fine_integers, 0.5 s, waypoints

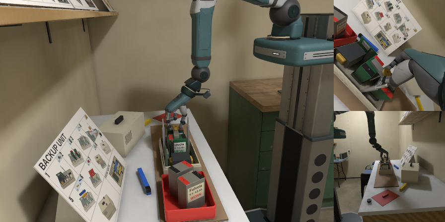R 534 24 144, 1 -2 -100, 100 5 1, 14, tips 17 26 124, 15 67 126, 7 44 69. Camera 785 1007 587, -20 -92 -35, -97 23 -5
53364,2428,14362,21564,22576,-113,1448,1655,2617,12434,1465,6680,12583,675,4449,6931

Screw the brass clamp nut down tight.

53349,2379,14370,21570,22571,-111,264,98,3547,12435,2929,5788,12531,672,4445,6853
